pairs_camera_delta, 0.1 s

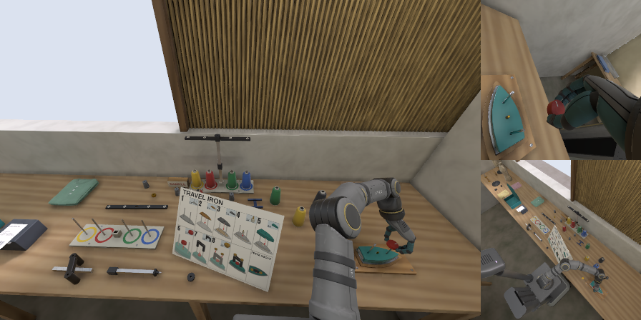R 536 292 634, 0 81 59, 49 51 -70, 25, tips 12 20 104, 18 58 105, 3 58 105. Base. Camera 1574, 0 -81 -59

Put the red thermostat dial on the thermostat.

position x=+24 y=+19 z=+57 rotation rx=+0.0 ry=+0.4 rz=+0.7 grip=-15 thumb thumb_x=+2 thumb_y=+16 thumb_z=-4 index index_x=+0 index_y=-9 index_z=-3 middle middle_x=+0 middle_y=-5 middle_z=-2 | base forward=+0 left=+0 turn_left=+0.0
